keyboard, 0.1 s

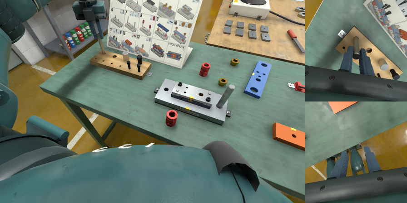R 357 264 72, 0 100 0, 79 0 -61, 36. L -234 298 594, 0 100 1, 100 0 9, 15. Base. Head 24 52. Camera 410, 0 79 61, 100 0 0

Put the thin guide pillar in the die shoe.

L> d3 r12 s2 x15
